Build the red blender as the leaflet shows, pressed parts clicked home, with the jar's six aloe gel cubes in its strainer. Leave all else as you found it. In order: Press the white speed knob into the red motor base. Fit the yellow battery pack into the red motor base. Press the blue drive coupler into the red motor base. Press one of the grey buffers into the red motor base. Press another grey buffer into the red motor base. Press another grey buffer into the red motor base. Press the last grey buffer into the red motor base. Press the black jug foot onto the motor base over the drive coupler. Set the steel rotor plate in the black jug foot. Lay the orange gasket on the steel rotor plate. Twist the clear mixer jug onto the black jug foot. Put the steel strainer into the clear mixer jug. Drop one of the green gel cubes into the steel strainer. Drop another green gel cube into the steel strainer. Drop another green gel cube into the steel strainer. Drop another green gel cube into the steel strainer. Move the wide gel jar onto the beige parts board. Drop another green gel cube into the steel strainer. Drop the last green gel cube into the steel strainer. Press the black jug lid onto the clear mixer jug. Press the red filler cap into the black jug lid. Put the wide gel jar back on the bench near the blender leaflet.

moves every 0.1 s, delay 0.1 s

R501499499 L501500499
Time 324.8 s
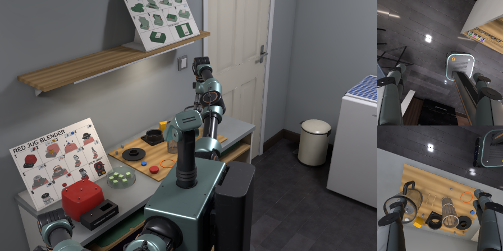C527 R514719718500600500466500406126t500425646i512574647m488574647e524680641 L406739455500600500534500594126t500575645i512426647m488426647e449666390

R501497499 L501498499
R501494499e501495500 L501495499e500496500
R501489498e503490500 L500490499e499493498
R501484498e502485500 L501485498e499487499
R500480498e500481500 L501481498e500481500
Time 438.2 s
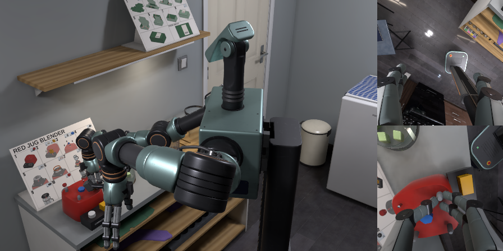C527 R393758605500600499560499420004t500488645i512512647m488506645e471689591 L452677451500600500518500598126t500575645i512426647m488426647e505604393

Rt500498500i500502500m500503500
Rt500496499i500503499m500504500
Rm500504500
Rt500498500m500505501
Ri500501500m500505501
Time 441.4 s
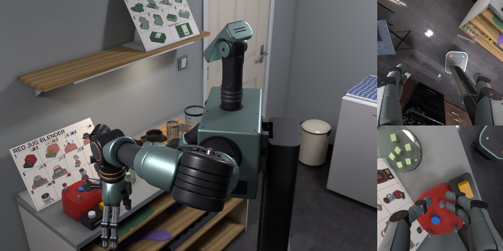C527 R404750611491599513537515408024t500477647i512518647m488517646e487708589 L451677451500600500518500598126t500575645i512426647m488426647e506604394

R532496538494532500500
R531496539494532500500
R532497539494532500500
R532496537495531499500
R533495536495530499500
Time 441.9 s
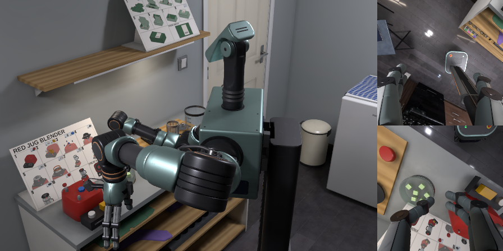C527 R421748631495600506480505402020t500480646i512518647m488518646e499710608 L452677451500600500518500598126t500575645i512426647m488426647e505604394

R532495535496529499500
R528496531497527498500
R521497524497521498500
R514498516498514499500
R508499508499507500500
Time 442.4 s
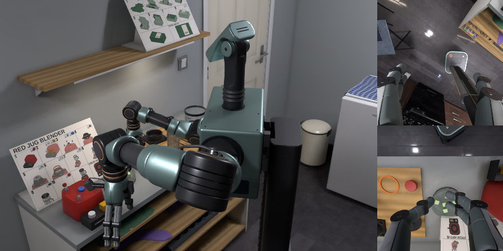C527 R436746648500600500436500423020t500480646i512518647m488518646e510706625 L452677451500600500518500598126t500575645i512426647m488426647e505604394

R503499502500502500500
hold
hold
hold
hold
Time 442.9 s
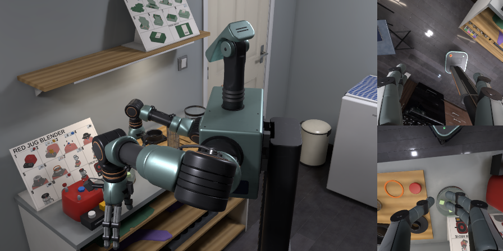C527 R437746650500600500431500427020t500480646i512518647m488518646e512705627 L452677451500600500518500598126t500575645i512426647m488426647e505604394

B501497500
B503489500
B507478500
B510467501
B513457501
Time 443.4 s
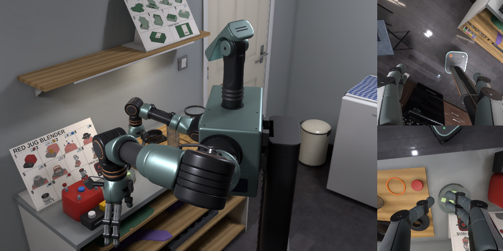C527 R436745657500600501432500427020t500480646i512518647m488518646e510705636 L451678457500600501518499598126t500575645i512426647m488426647e505603402

B516449501
B519442500
B520438501
B520436501
B519438501
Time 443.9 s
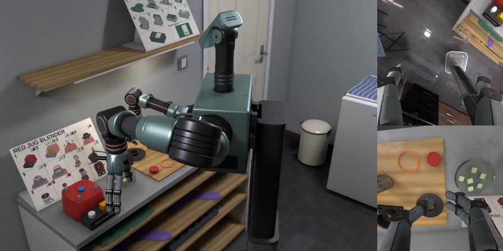C527 R432746686500600500432500427020t500480646i512518647m488518646e507705660 L447677487500600500518500598126t500575645i512426647m488426647e501604427

B518440501
B518443501
B516450501
B513459500
B509470500
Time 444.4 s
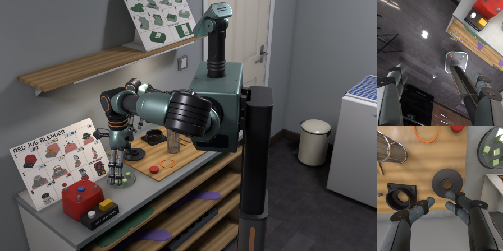C527 R428746720500600499432499427020t500480646i512518647m488518646e502705697 L444677522500600499517501598126t500575645i512426647m488426647e497604463

B506480500
B503492500
hold
hold
hold
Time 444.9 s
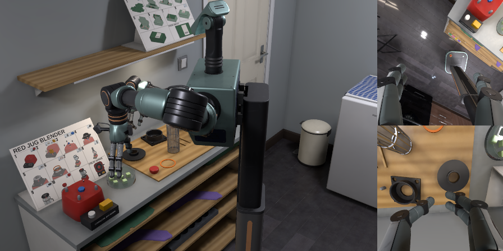C527 R427746724500600500432500427020t500480646i512518647m488518646e502705702 L443677526500600500517500598126t500575645i512426647m488426647e496605468

hold
hold
hold
hold
hold
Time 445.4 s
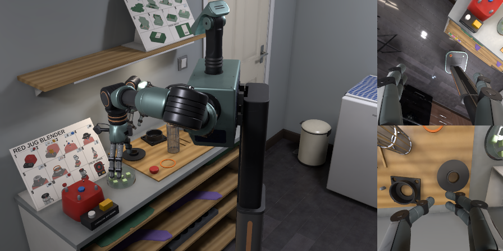C527 R427746725500600500432500427020t500480646i512518647m488518646e501705702 L443677526500600500517500598126t500575645i512426647m488426647e497604469

hold
hold
R508504508500507500500
R516509518500515500500
R525514528500523500500
